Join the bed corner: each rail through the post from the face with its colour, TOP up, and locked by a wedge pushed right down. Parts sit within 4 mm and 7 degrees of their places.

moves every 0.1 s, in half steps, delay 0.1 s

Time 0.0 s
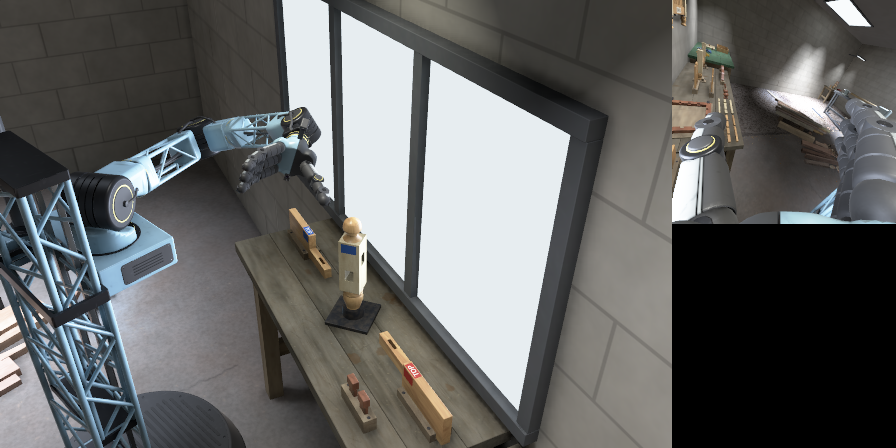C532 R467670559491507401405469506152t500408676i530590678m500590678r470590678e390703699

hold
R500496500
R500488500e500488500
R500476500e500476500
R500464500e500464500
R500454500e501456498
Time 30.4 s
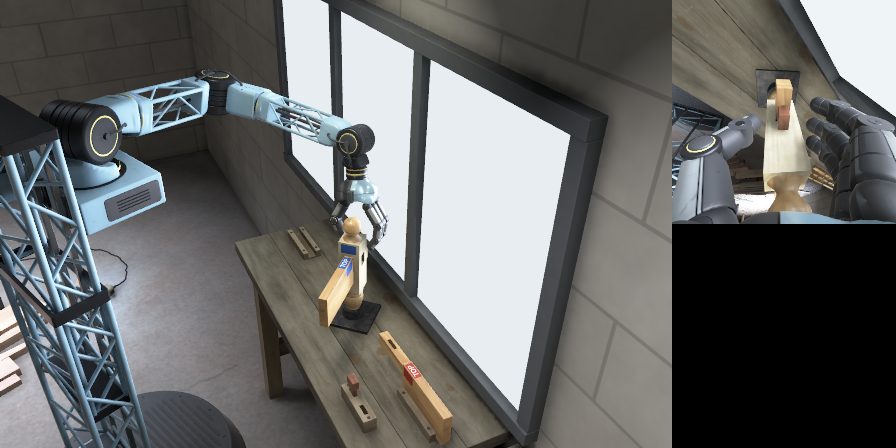C532 R510744622502597477594490467064t500456676i530543678m500542678r470545678e407662691

R483386496513468499500e492418511
R484386488514464500500e497408508
R486390482513462502500e510410497
R494406464515462503500e528416485
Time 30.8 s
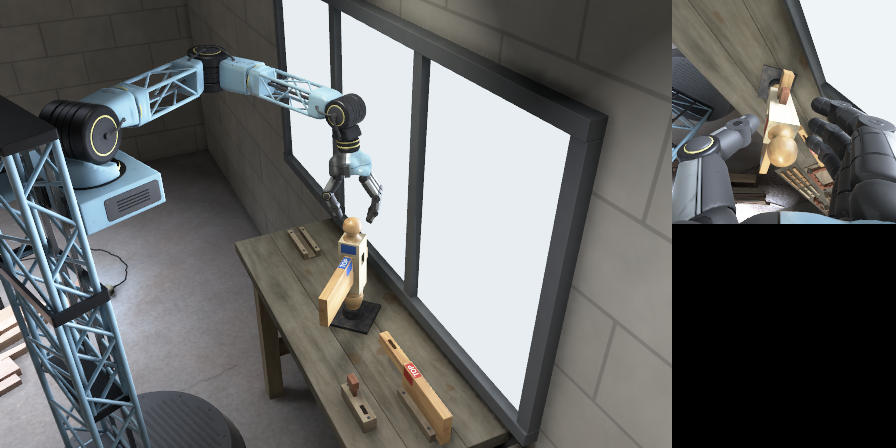C532 R507721621508599487599491489067t500454676i530544678m500544678r470544678e405646694

R505426442515464503500e555426468
R520462413515468506500e586446448
R533492396515470506500e610462429
R537520389513476506500e613482421
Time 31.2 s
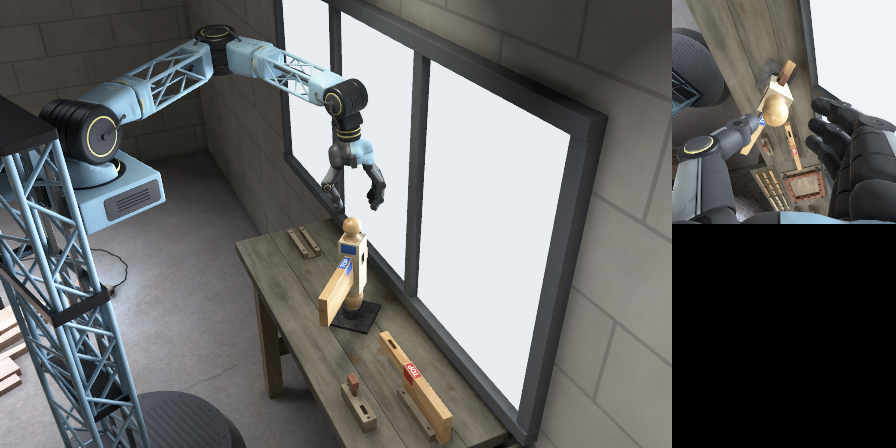C532 R509708608507600499599493513067t500454676i530544678m500544678r470544678e414631688

R539532390509482504500e609502416
R539542397508488503500e598512418
R540548399508490503500e593520414
R539554400508492503500e589530409
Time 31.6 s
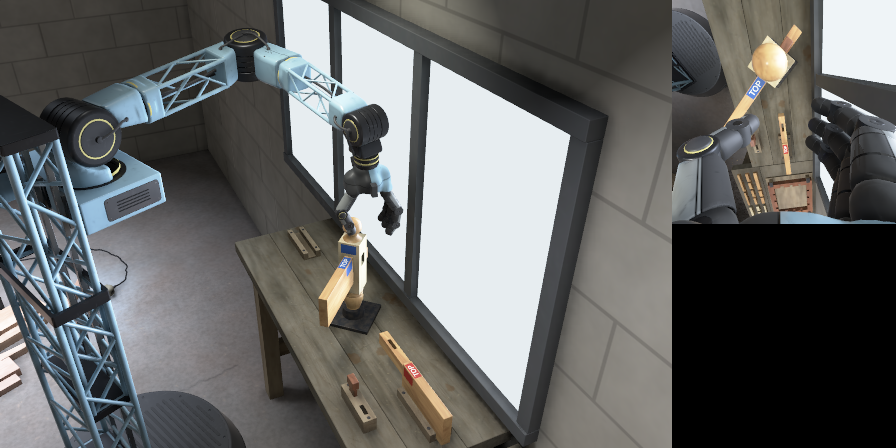C532 R517715587504600507597495525067t500454676i530544678m500544678r470544678e437629672

R538556399508492503500e585534406
R538556402506492502500e576530404
R538558402506492502500e572532399
R537560403508492503500e565538394
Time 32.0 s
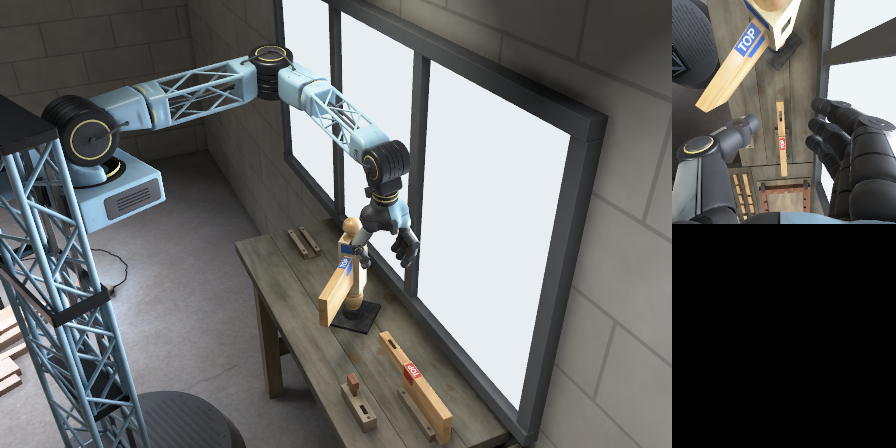C532 R524727566500599512595496530067t500454676i530544678m500544678r470544678e454635652

R538558405508494503500e562538389
R537564403509494504500e556542383
R540558406509494504500e549538376
R535568407511494505500e543548371
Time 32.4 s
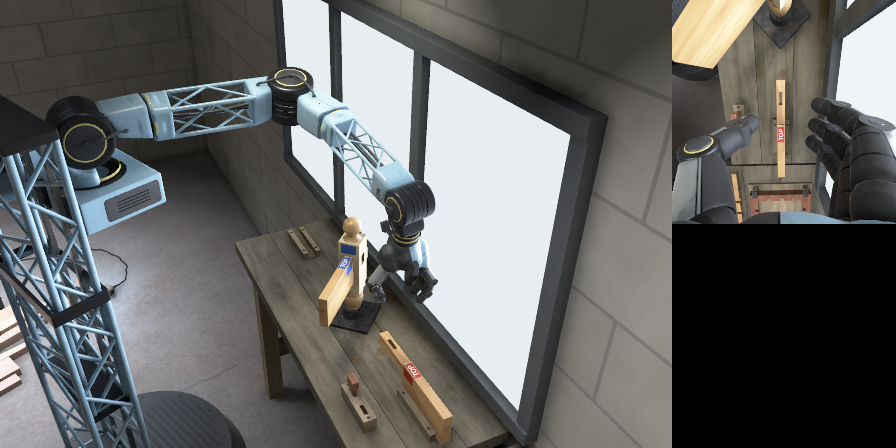C532 R532739547496598518594498535067t500454676i530544678m500544678r470544678e467643629

R535568410512494504500e537546362
R532574417514496505500e528554358
R533566423515498506500e515560358
R526574433514498508500e503568365
